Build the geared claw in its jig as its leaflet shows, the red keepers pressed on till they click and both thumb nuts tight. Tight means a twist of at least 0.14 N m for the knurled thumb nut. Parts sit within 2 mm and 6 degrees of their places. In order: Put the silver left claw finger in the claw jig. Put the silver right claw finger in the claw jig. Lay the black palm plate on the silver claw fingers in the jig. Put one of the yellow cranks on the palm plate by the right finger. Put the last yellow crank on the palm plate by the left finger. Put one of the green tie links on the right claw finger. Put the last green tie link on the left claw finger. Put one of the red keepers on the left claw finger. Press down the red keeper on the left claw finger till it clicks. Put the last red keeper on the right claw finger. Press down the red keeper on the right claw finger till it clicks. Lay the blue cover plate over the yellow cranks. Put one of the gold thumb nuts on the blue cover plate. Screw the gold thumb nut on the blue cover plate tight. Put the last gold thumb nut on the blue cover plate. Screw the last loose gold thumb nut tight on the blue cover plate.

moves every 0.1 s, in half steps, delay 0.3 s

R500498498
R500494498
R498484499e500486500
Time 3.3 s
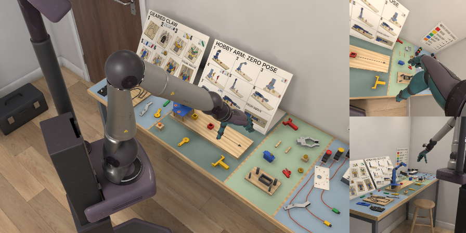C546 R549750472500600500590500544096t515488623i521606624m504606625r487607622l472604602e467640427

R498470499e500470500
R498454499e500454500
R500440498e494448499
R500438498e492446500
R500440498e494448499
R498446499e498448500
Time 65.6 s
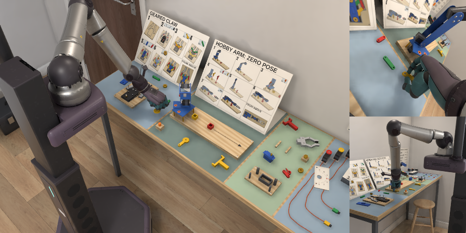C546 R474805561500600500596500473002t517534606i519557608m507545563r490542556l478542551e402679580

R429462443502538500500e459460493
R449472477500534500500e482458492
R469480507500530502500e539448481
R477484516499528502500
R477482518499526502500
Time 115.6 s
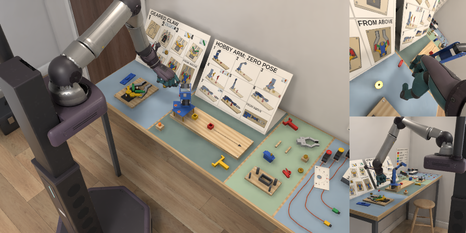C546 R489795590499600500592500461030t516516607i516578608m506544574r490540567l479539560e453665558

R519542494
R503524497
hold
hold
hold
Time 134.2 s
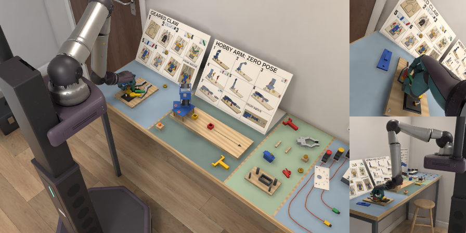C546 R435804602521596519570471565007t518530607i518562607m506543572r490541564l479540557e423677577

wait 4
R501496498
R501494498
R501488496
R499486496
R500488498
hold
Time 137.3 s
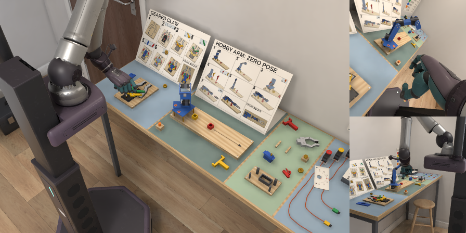C546 R441768547508600496586491450030t516516607i516578608m506543574r490541566l478539559e434635550

R523498343505546505500
R545500356503530503500
R576500378502516501500
R612500416
R638498449
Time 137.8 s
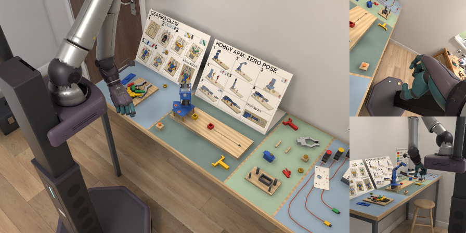C546 R445768514501600499552499415030t516516607i516578608m506543574r490541566l478539559e446631537

R653498477
R659498488498500499500
R661498493
R659498494
R659498494
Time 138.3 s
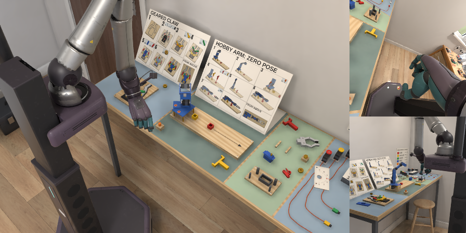C546 R468768498499600501546501411030t516516607i516578608m506543574r490541566l478539559e453629522

R656498492
R659498494
R656498492
R657500494
R656502492
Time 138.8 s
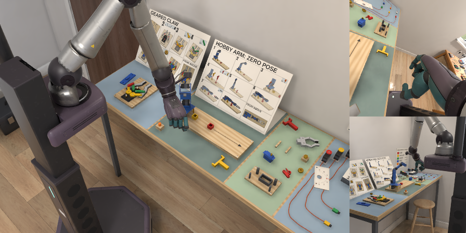C546 R503768498499600500546500411030t516516607i516578608m506543574r490541566l478539559e462633514

R654508493
R647524495
R618562495
R583600497
R543618498
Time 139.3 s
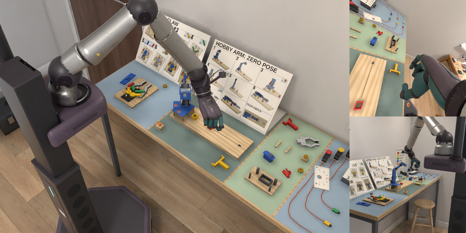C546 R537769498499600500546500411030t516516607i516578608m506543574r490541566l478539559e473645506

R516610500
R500584502
R497560503
R496532501
hold
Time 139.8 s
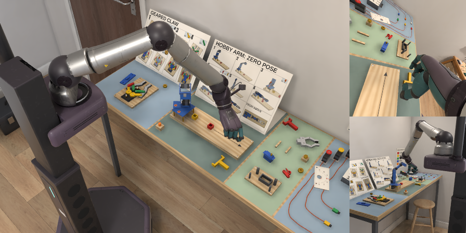C546 R555787497499600500546500411030t516516607i516578608m506543574r490541566l478539559e485668505

R498502499
hold
hold
R498498500
hold
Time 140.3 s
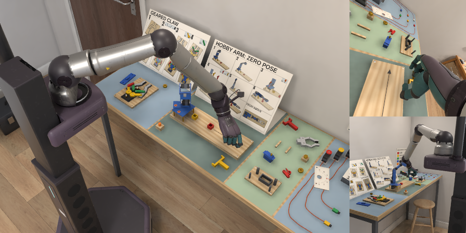C546 R555795497500600500546500411030t516516607i516578608m506543574r490541566l478539559e486674506

R497498503
hold
hold
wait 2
B501497500
B503488500
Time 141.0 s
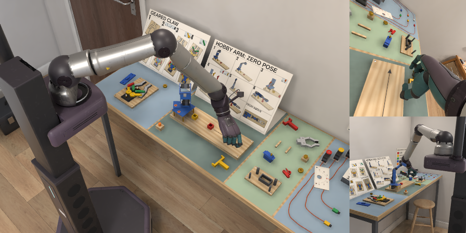C546 R555795498500600500546500411030t516516607i516578608m506543574r490541566l478539559e486674506

B505475500
B508462499
B511451499
R501500496 B513442499
B514436499
B515434499
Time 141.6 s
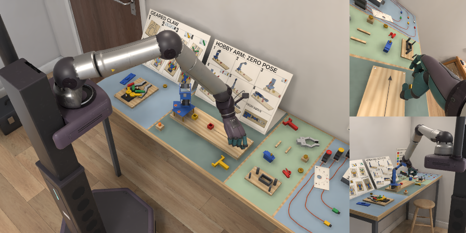C546 R562795494500600500546500411030t516516607i516578608m506543574r490541566l478539559e494674502

B515435499
B514439499
B512445499
B510454500
B507465500
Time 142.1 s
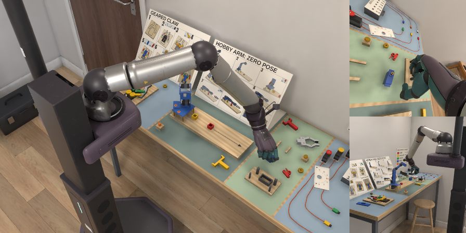C546 R591795477500600500545500411030t516516607i516578608m506543574r490541566l478539559e522674485

B505479500
B502491500
hold
hold
hold
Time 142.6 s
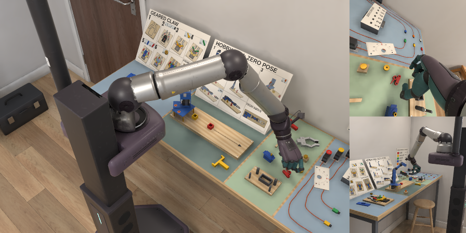C546 R610795465500600500545500411030t516516607i516578608m506543574r490541566l478539559e541674474

hold
hold
hold
hold
R496522499
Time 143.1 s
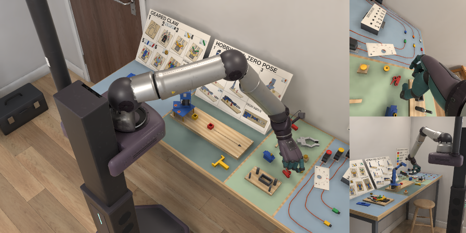C546 R610795465500600500545500411030t516516607i516578608m506543574r490541566l478539559e542674474

R496544499
R494560499
R496552499
R496534499
hold
